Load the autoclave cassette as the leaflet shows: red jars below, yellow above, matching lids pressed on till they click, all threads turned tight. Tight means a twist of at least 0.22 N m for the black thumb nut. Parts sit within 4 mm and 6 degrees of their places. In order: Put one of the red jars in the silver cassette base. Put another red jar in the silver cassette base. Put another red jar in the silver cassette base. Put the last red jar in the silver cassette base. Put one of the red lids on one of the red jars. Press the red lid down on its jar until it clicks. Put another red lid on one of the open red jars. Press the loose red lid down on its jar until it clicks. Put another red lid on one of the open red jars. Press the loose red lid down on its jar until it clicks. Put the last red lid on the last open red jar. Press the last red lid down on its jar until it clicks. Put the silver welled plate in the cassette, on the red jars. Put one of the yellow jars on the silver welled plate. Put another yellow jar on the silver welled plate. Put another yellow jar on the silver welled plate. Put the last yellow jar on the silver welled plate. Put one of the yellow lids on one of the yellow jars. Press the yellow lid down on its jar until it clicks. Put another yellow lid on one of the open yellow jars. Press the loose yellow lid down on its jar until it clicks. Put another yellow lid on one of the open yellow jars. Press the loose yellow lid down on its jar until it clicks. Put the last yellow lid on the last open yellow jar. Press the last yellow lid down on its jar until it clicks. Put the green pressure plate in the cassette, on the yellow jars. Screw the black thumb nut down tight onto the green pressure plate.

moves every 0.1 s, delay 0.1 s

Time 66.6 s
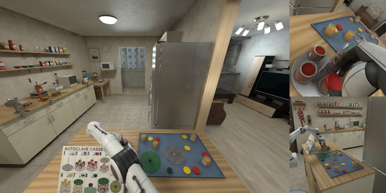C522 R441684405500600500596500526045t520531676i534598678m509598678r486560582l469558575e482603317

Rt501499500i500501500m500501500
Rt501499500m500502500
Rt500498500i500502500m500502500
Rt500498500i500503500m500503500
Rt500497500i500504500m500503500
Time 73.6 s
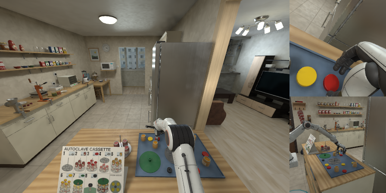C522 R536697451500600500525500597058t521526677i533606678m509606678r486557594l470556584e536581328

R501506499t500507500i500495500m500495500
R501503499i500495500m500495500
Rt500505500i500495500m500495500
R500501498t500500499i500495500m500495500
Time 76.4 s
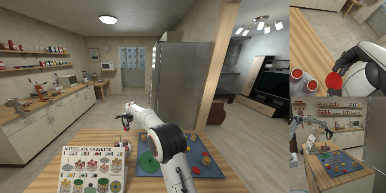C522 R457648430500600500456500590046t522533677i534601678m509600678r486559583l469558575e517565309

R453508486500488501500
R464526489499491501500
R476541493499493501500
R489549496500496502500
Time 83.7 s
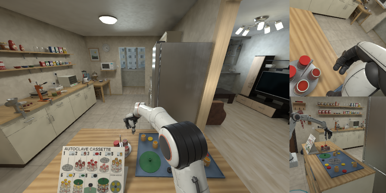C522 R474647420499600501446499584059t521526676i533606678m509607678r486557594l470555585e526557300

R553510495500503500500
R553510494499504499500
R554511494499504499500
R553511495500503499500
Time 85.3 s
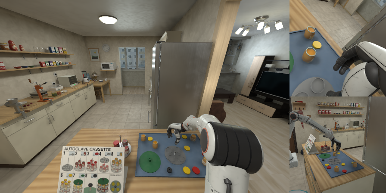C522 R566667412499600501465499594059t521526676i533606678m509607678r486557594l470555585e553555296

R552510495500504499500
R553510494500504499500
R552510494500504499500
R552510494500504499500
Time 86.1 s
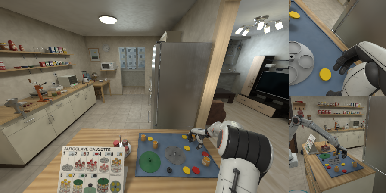C522 R612676408499600501476499597059t521526676i533606678m509607678r486557594l470555585e572565303

R551511494500504499500
R543516495
R532522496500502499500
R517523498500502499500
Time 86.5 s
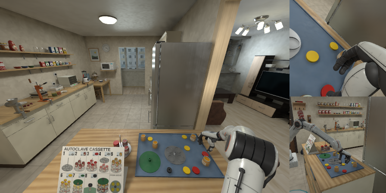C522 R633682406499600501480499598059t521526676i533606678m509607678r486557594l470555585e583573305

R504518498
R498509499
hold
hold
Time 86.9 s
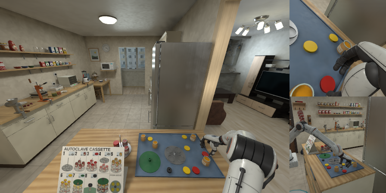C522 R638691405499600500482500598059t521526676i533606678m509607678r486557594l470555585e587578307

hold
hold
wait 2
R497499499
hold
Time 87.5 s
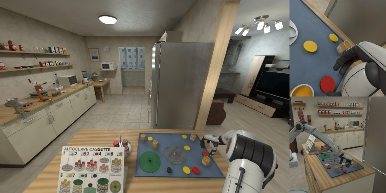C522 R638690405500600500482500598059t521526676i533606678m509607678r486557594l470555585e587578307

hold
hold
R500504498
R500510498501500500500
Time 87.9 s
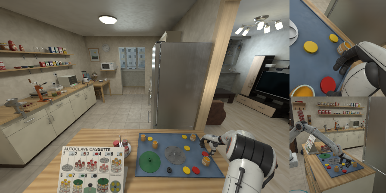C522 R637691406500600501482500598059t521526676i533606678m509607678r486557594l470555585e586578307

R500515498
R500516499
R499516499
R499512499t500503500i500498500m500498500
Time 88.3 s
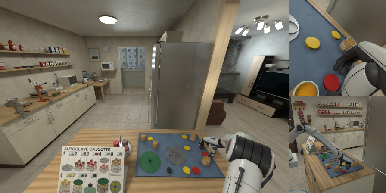C522 R638698405500600501482499598059t521526676i533606678m509607678r486557594l470555585e588580309

R499507498t500506500i500496500m500495500
R499503499
Rt500504500i500496500m500496500
Rt500504500i500496500m500496500
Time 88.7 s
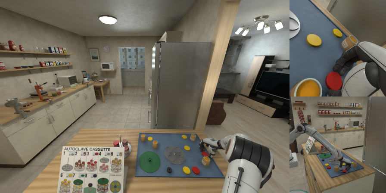C522 R638700405500600501482499598052t521529677i533603678m509602678r486557594l470555585e589582310

Ri500496500m500496500
Rt500505500i500496500m500496500
R499499500t500501500i500496500m500495500
R498492499t500503500i500501500m501500500
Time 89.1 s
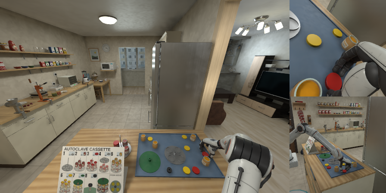C522 R638700405500600501482499598047t521529677i533598678m509598678r486557594l470555585e589582310

R495483500t500507499i500500499m500499500r500500498l500501498
R486468501501498500500t500508499i500499500m500499499r500500496l501500496
R475460502500497500500i500496500m500496499r500500496l501501496
R464461503500496500500r500500496l501501496
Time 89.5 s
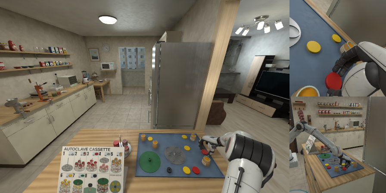C522 R634691406500600502480498598046t521531677i534599678m509599678r486557591l470556582e586578308

R456468505500495500500r500500496l500501497
R450475506500494500500t501506499r500501496l500501497
R448481506499494501500
R447485506499494501500r499501497l500501497
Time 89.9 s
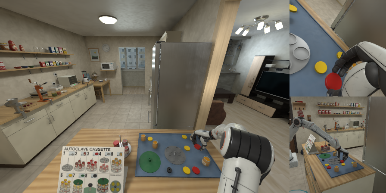C522 R614679408501600502473498596045t521531677i534598678m509598678r486558586l470557577e575567304

R446488506500493501500
R445490506500493501500r499502498
R446493506500494501500
R445494506500494501500
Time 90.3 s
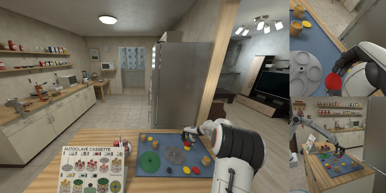C522 R591674412500600501464499593045t522531677i534598678m509598678r485559583l469558575e565562303

R445495506500493501500
R446496506500493501500
R446498506500494501500
R446498506500494500500
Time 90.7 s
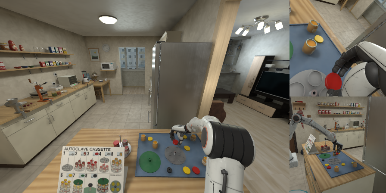C522 R567673415500600501455499589045t522531677i534598678m509598678r485559583l469558575e557559302

R446498506500493501500
R446499506501493501500
R447499506501494501500
R446498506500494501500
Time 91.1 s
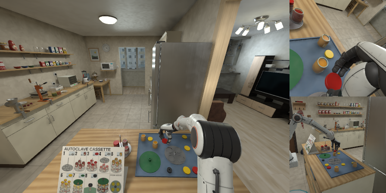C522 R544673418500600501446499584045t522531677i534598678m509598678r485560583l469558575e549559304

R446498506500494501500
R446499507501493501500
R446498506501493501500
R447498506500494501500
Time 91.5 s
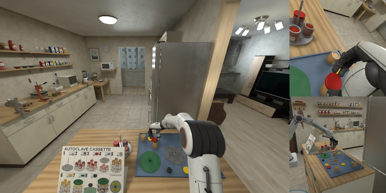C522 R520672421500600501438499579045t522531677i534598678m509598678r485560583l469558575e542560307

R446498506500494501500
R446498507501494501500
R446498506501494501500
R447498506501494501500
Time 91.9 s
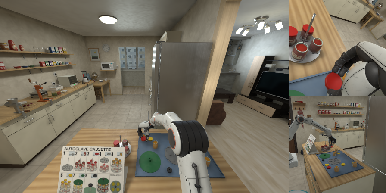C522 R496672424500600500431500573045t522531677i534598678m509598678r485560583l469558575e534563311

R447498506501493501500
R447498507501493501500
R447498507501494501500
R448499506501494501500
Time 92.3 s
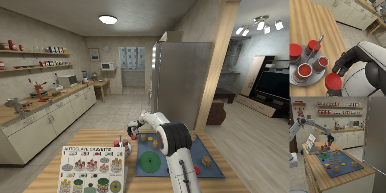C522 R472672428500600500424500565045t522531677i534598678m509598678r485560583l469558575e526569316

R452499506501494501500
R465503504501496501500
R480506502
R493504501501499502500
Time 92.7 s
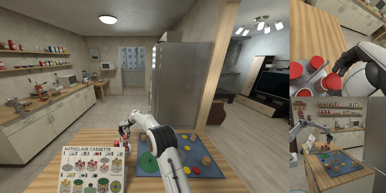C522 R454673430501600500420500559045t522531677i534598678m509598678r485560583l469558575e517576321

R500500500
R502498499500500501500
R502499499
hold
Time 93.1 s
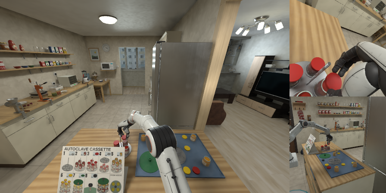C522 R452674430499600501419499559045t522531677i534598678m509598678r485560583l469558575e516578322

hold
R501498499
R502498499
R503498499
Rt502506499i499497499
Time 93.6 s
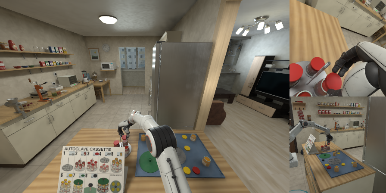C522 R453674430499600500419499559045t522531677i534598678m509598678r485560583l469558575e517578322

hold
hold
R500502499
R500507500
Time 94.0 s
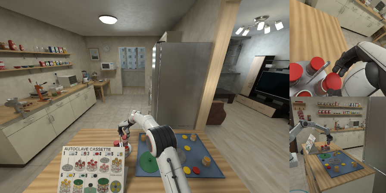C522 R453674430499600501419499559045t523531677i533598678m509597678r485560583l469558575e517578322

R500512500
R500515500
R500516500
R501514499t499507499
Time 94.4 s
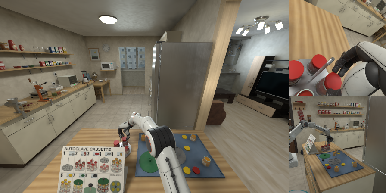C522 R453680431499600500419499559045t523531677i533598678m509597678r485560583l469558575e516580324

R501510499
R501507499t500505499i500498500m500498499
R501504499t501502500i500499500m500499500
R501501499t501499500i500501500m500501500
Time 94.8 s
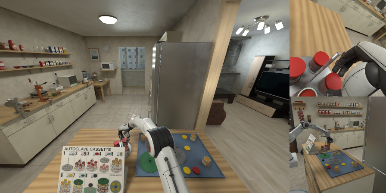C522 R453685431499600500419499559046t522531677i534598678m509598678r485560583l469558575e515582325

Rt501499500i500501500m500501500
Rt500498500i500502500m500502500
Rt500498500i500503500m500503500
Rt500496500i500504500m500504500
Rt500498500i500504500m500505500r500499503l500499502
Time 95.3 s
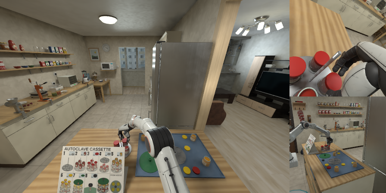C522 R453685431499600500419499559052t523528677i534602678m509601678r485560583l469558575e515582325

R501497499t499500500r501497505
R501492499r501496505l501497505
R501487499r500498505l502497505
R501489499
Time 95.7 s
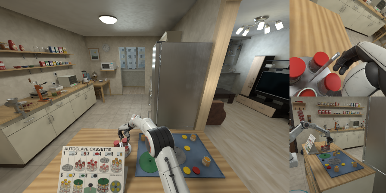C522 R453683431499600501419499559057t522527677i534605678m509605678r486556588l470555579e516582325

Rt499504500i500497500m500496500r500502505l500501505
R500499499t499510500i500491500m500491500
R498499498t500513500i500488500m500487500l500501502
R499499498t500512500i500487500m500487500
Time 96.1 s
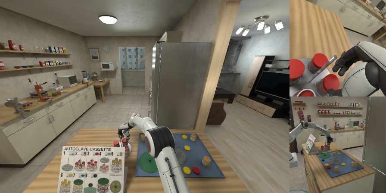C522 R452681431499600500419499559043t521534677i534598678m509599678r486557594l470556585e516581324

Rt500511500i500487500m500488500
Rt500506500i500494500m500494500
R501500499t500504500i500496500m500496500
R501503499t500502499i500498499m500498499
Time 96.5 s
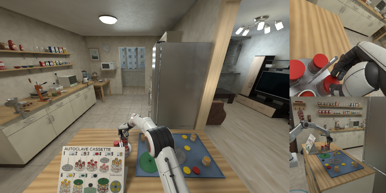C522 R452682431499600500419499559018t521546677i534585678m509585678r486557594l470556585e515581324

R501507499t500506498i499496499m500496498r500500496l500500497
R501509499t500503500i500499500m500499500r499500500l501500500
R501512499t500502500m500499500
R501514498t500504499i500499500m500499500r500500498l500501498
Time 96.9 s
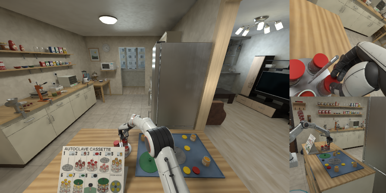C522 R452683431499600501419499559011t522549676i533582678m509582678r486557593l470556584e515582325

R501516498r500500496l500500496
Rr500500496l501500496
Rr500500496l501501497
Rr500501496l501501497
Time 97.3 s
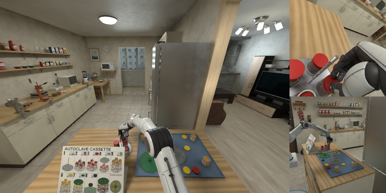C522 R451683432499600501419498559010t522550676i533582678m509581677r486557589l470556580e515582326

Rr500501496l500501497
R501514497
R501507497t500501500i500501500m500501500r500500501l501500501
R502497497t500498500i500504500m500504500r500499506l501499505
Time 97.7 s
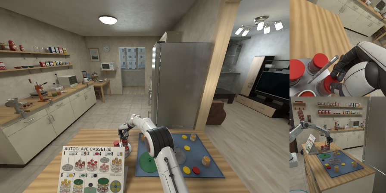C522 R451683432499600501419499559010t522550676i533582678m509581677r486558585l470557577e515582326

R506478497500502500500t500495501i500505501m500506501r500499506l500499506
R512458497501504500500r500500506l500500504
R526454495501508500500t500492501i500507500m500508500r500500503l500500503
R539467492500513500500t500488500i500512500m500512500r500500502
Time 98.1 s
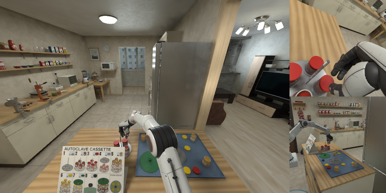C522 R455671430499600501422498563020t522546676i533587678m509588678r486557592l470556583e517577321

R548482490499517500500t500484500i500516500m500515500l500499501
R553492489499518499500t500486500i500514500m500513500
R553500488499518499500
R553504487499519499500
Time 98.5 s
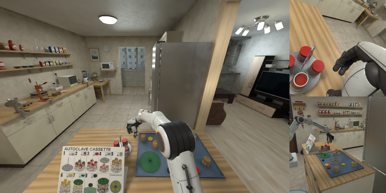C522 R476665426499600501440498580055t522529677i533605678m509605678r486557594l470556584e525564311

R554507486500519499500
R553508485500519499500
R553508484499518499500
R553508484499518498500
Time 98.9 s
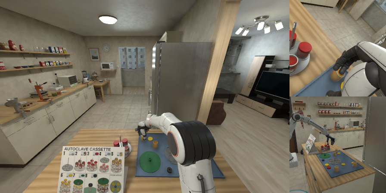C522 R499668420498600501466498594059t522527677i533607678m509607678r486557594l470556584e531557301

R552508483499519498500
R552508482499519499500
R552508481500518499500
R552508480499519498500
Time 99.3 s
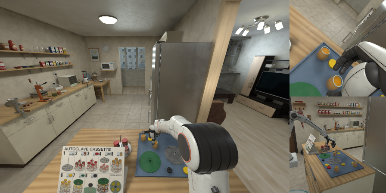C522 R521671413498600501494499600059t522527677i533607678m509607678r486557594l470556584e536553294

R551508480499519498500
R551507479499519498500
R551508477499519498500
R550507477500519498500
